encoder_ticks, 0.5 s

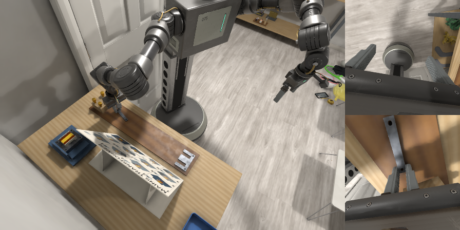R joints 93 44 117 127 65 -15 -86, 113 -575 21, 0 0 -100, 16 -99 0, 15. L joints 118 -2 -120 63 -75 39 153, 611 70 279, 0 0 -100, 0 -100 0, 110. Torso joints 745. Base. Camera 785 -710 901, -45 36 -82, 54 84 7
3103,2550,3382,3489,2782,1874,1067,15,3392,2023,678,2764,1191,2492,3783,110,745,0,0,2048

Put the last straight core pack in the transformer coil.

3202,2517,3205,3541,2839,1981,1060,0,3392,2023,677,2763,1191,2493,3783,110,745,0,0,2048
